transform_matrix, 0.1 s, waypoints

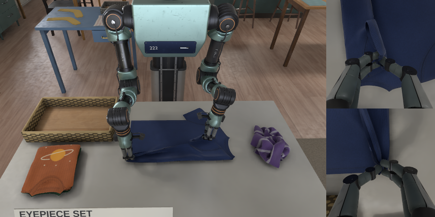R 445 -179 33, 1 10 -99, 100 0 1, 0, tips 0 -6 142, 12 7 145, -12 8 145. L 355 169 55, 6 -21 -98, -100 -1 -6, 0, tips 0 5 142, 12 -5 144, -12 -6 144. Base. Camera 1090 -41 872, -75 1 -66, 1 100 0
right matrix: -0.004 1.000 0.006 0.445 0.995 0.004 0.101 -0.179 0.101 0.006 -0.995 0.033; gripper: 0.000; thumb: 0.000 -0.006 0.142; index: 0.012 0.007 0.145; middle: -0.012 0.008 0.145
left matrix: -0.007 -0.998 0.060 0.355 -0.978 -0.006 -0.208 0.169 0.208 -0.061 -0.976 0.055; gripper: 0.000; thumb: 0.000 0.005 0.142; index: 0.012 -0.005 0.144; middle: -0.012 -0.006 0.144
base: 0.000 0.000 0.000

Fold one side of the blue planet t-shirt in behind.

right matrix: -0.004 1.000 0.007 0.453 0.995 0.003 0.102 -0.179 0.102 0.008 -0.995 0.040; thumb: 0.000 0.015 0.128; index: 0.012 -0.010 0.135; middle: -0.012 -0.010 0.135
left matrix: -0.009 -0.995 0.098 0.377 -0.978 -0.012 -0.208 0.169 0.208 -0.098 -0.973 0.085; thumb: 0.000 -0.017 0.129; index: 0.012 0.013 0.135; middle: -0.012 0.012 0.135
base: 0.000 0.000 0.001
